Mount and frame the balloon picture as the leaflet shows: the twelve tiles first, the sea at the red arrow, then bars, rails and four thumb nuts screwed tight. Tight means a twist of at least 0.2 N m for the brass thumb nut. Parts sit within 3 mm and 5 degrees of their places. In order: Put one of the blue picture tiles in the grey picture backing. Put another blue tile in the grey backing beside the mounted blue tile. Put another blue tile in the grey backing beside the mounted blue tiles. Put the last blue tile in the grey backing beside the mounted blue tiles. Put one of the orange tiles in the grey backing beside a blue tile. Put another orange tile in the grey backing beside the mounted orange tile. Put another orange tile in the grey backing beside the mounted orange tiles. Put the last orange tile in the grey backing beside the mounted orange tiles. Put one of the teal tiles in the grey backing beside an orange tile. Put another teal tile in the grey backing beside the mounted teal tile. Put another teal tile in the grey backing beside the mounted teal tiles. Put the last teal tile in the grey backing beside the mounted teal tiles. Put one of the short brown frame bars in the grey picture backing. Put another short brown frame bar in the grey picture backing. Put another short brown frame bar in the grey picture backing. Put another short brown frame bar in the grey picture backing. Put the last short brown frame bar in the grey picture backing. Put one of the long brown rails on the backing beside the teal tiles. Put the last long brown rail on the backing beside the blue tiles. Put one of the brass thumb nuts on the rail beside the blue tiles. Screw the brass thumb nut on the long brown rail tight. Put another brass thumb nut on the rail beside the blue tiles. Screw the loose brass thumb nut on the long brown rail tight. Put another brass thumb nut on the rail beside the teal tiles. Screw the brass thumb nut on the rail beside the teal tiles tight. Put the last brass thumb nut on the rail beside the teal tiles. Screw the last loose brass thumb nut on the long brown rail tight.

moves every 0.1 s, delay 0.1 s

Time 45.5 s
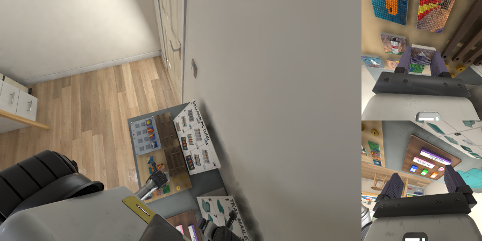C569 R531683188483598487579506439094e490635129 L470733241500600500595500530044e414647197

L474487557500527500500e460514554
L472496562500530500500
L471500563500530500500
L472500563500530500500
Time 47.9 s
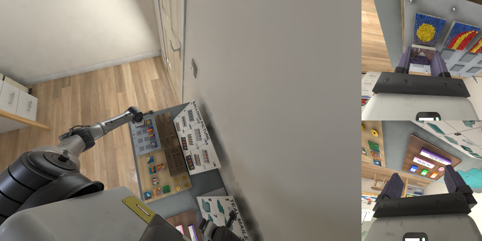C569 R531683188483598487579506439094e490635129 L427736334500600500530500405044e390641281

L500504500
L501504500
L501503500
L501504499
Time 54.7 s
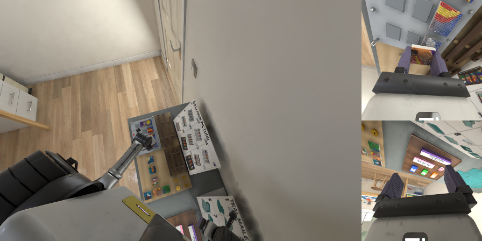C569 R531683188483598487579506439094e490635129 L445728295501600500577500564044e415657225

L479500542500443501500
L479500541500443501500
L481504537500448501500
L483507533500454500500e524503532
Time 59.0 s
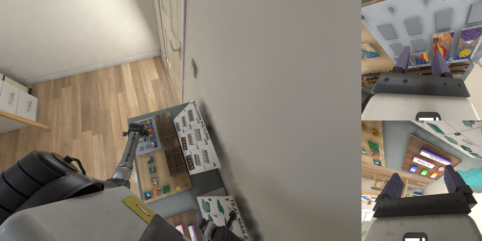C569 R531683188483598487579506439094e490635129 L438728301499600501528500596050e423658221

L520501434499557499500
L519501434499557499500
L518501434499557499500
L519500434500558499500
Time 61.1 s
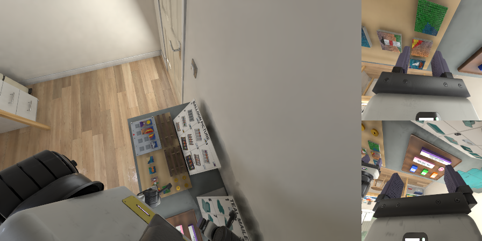C569 R531683188483598487579506439094e490635129 L462736218500600500534500406050e393646213

L501518501
L500515500
L499508500
hold
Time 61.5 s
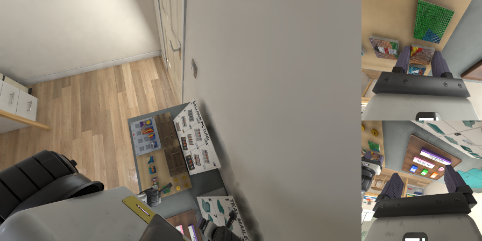C569 R531683188483598487579506439094e490635129 L462742218500600500534500406050e396648214

L500500500
hold
L500500500500500500460
L500500500500500500460
L500500500500500500460
hold
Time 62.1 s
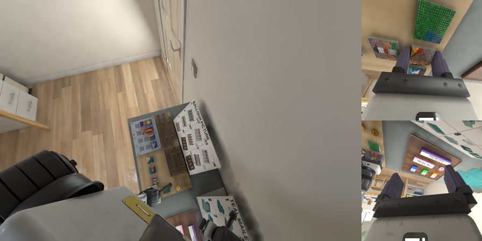C569 R531683188483598487579506439094e490635129 L462742218500600500534500406049e396648214

L500500500500500500460
L500500500500500500490
L500497500500500500490
L500486500500500500490
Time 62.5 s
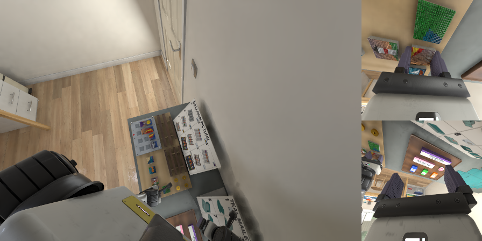C569 R531683188483598487579506439094e490635129 L462741218500600500534500406044e396648214

L499475505
L493469522
L488471541500501500500
L483482557
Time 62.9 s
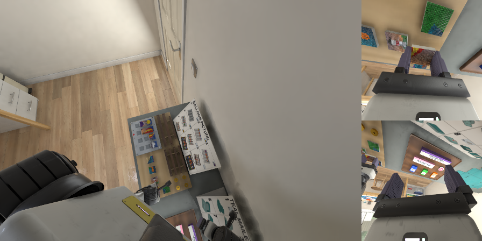C569 R531683188483598487579506439094e490635129 L459730226500600500533500406044e388645217

L482494564500501500500
L481500566500501500500
L481500566
L481499566500501500500
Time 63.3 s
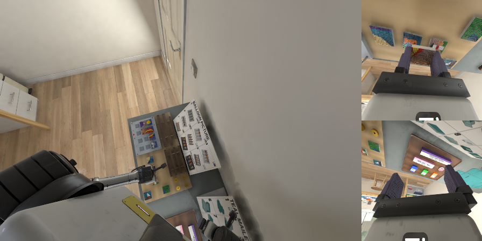C569 R531683188483598487579506439094e490635129 L452729252500600500532500405044e382644234

L481500566
L481500566500501500500
L481500565500501500500
L481500565
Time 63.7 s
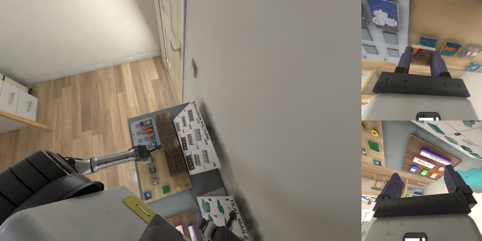C569 R531683188483598487579506439094e490635129 L444729279500600500531500405044e378642252

L482501563500501500500
L483504556
L486509546501501500500
L492515527
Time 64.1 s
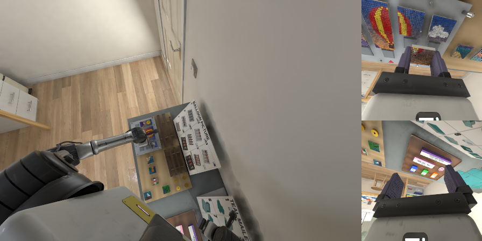C569 R531683188483598487579506439094e490635129 L437730302500600500530500404044e379640265

L497517511
L500511501
hold
hold
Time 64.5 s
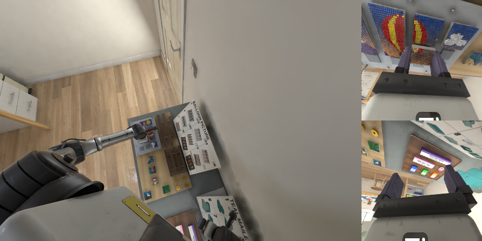C569 R531683188483598487579506439094e490635129 L436735305500600500529500404044e382642266

hold
L500502499
L499504499
L500505500
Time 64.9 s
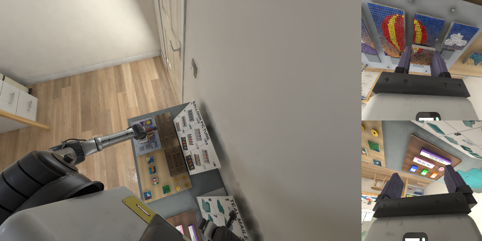C569 R531683188483598487579506439094e490635129 L436736305500600500529500404044e382642266

L500504500
L500504500
L500504500
L500504500
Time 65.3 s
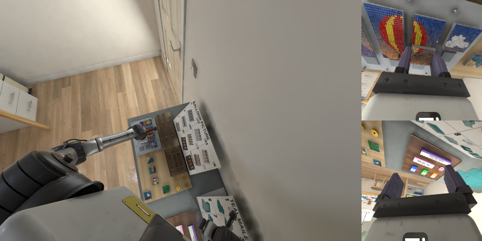C569 R531683188483598487579506439094e490635129 L436737305500600500529500404044e383643266

L501503500
L500503500
L500503500
L500502500
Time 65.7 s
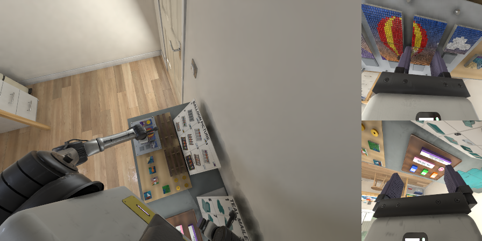C569 R531683188483598487579506439094e490635129 L436739305500600500529500404044e384643266

hold
hold
L500500500
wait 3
L500500500500500500514
L500500500500500500506
hold
hold
L500499500
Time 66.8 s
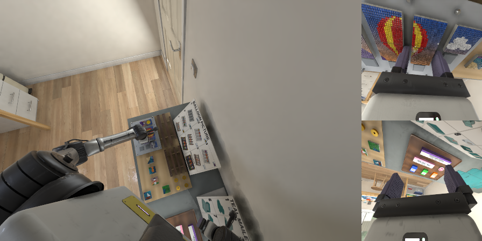C569 R531683188483598487579506439094e490635129 L436739305500600500529500404052e384643266

L500490500
L501480497499498500500
L505476481499488500500
L511478462500475500500
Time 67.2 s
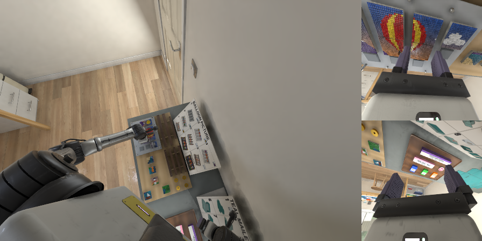C569 R531683188483598487579506439094e490635129 L437732303500600500535500406050e380641264

L516487444500466500500
L518495439500462500500
L518500438500460500500
L518500438500459500500
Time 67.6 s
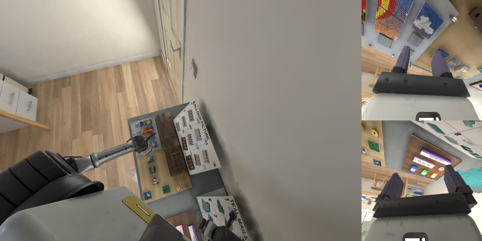C569 R531683188483598487579506439094e490635129 L444728280500600500577500436050e382645241

L518500437500460500500
L518500438500460500500
L518501439500460500500
L518501439500461500500
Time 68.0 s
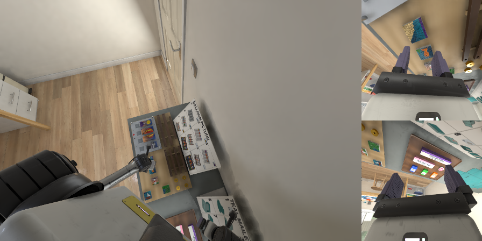C569 R531683188483598487579506439094e490635129 L451728254500600500599500488050e393645210

L516504446500465501500
L513507455500471501500
L508512473500482500500
L503515487500492500500
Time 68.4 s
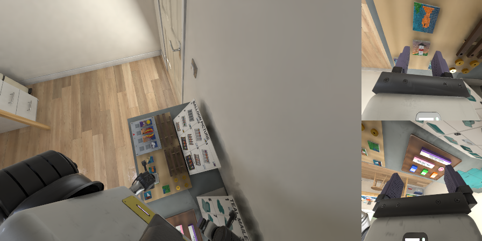C569 R531683188483598487579506439094e490635129 L457731235500600500596500529050e407639189

L500511498
L501505500
hold
L500500500
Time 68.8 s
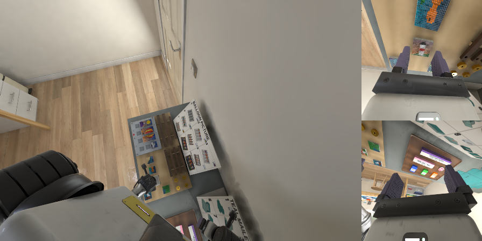C569 R531683188483598487579506439094e490635129 L457734235500600500595500530050e409640190

L500500500
L500507500
L499515500
L500518500500499500500
L500516500
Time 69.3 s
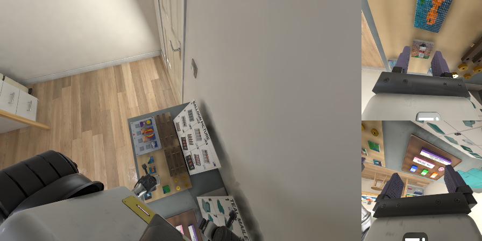C569 R531683188483598487579506439094e490635129 L457738235500600500595500530050e410642191

L500510500
hold
hold
hold
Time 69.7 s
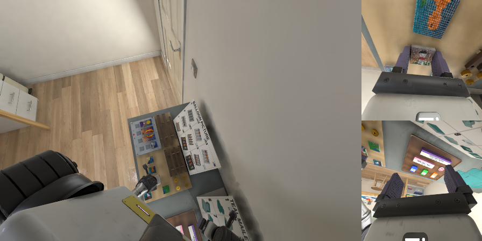C569 R531683188483598487579506439094e490635129 L457742235500600500595500531050e411643192

L500500500500500500460
L500500500500500500460
L500500500500500500460
L500500500500500500460
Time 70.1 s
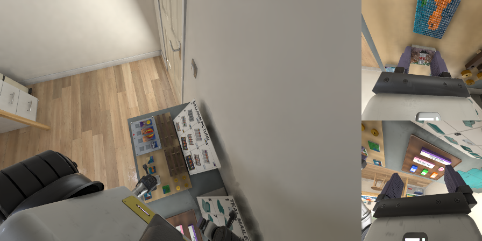C569 R531683188483598487579506439094e490635129 L457742235500600500595500531045e411643192

L500499500500500500490
L500489500500500500490
L499478502500502500490
L495470515500513500500
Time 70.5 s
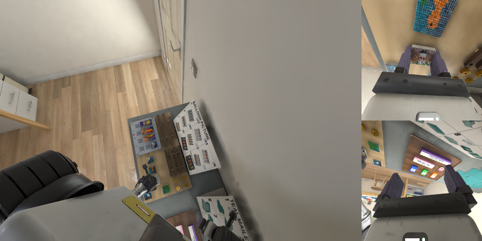C569 R531683188483598487579506439094e490635129 L457737235500600500595500530044e410641191

L491470533500526500500
L486478550500539500500e453512556
L484490559500547500500
L482498563500550500500
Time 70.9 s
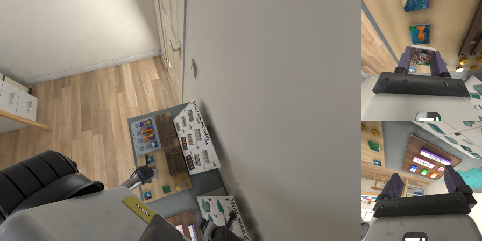C569 R531683188483598487579506439094e490635129 L452728252500600500598500481044e393644210

L483500564499551500500
L483500563499551500500
L482501562500550500500
L484505555500544499500
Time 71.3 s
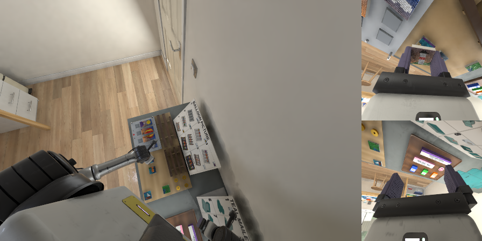C569 R531683188483598487579506439094e490635129 L445729278500600500561500421044e381644245

L487509545500536500500
L492513528500523500500
L497516512500510500500
L500512501
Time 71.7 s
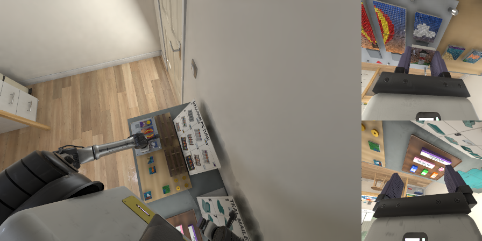C569 R531683188483598487579506439094e490635129 L441734291500600500530500404044e380642260

L501505499
L500500500500500500500
hold
L500500500
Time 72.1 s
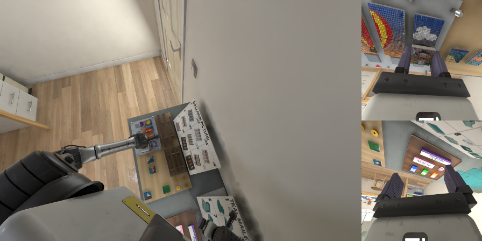C569 R531683188483598487579506439094e490635129 L441735291500600500529500404044e381643260

L500501500
L499503500
L499504500
L500504500
L501504500
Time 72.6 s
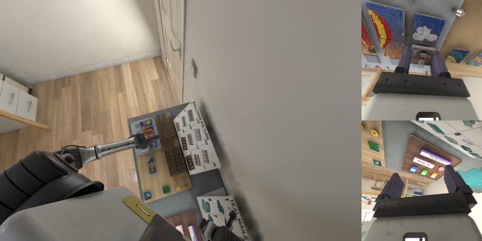C569 R531683188483598487579506439094e490635129 L441736291500600500529500404044e382643260

L501504500
L500504500
L500503500
L500503500
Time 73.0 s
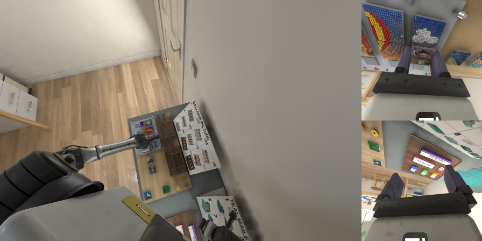C569 R531683188483598487579506439094e490635129 L441738291500600500529500404044e383644260

L500504500
hold
hold
L500500500
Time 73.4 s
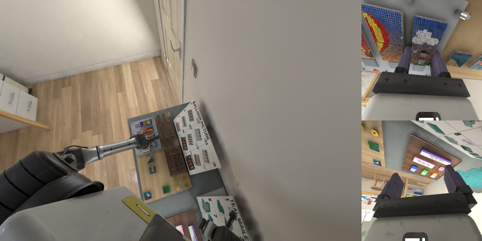C569 R531683188483598487579506439094e490635129 L441739291500600500529500404044e383644259

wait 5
L500500500500500500514
L500500500500500500506
hold
hold
hold
hold
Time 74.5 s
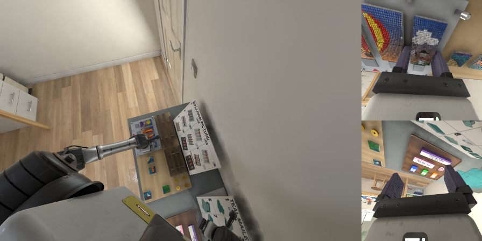C569 R531683188483598487579506439094e490635129 L441739291500600500529500404050e383644259

L500493499
L500481499
L503475487
L508477466500499500500
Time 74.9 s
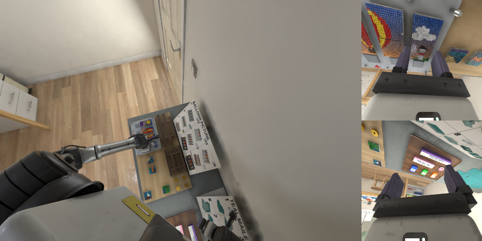C569 R531683188483598487579506439094e490635129 L441732289500600500529500404050e380642259

L513487449
L514498447500499500500
L510508461500499500500
L506515478500499500500
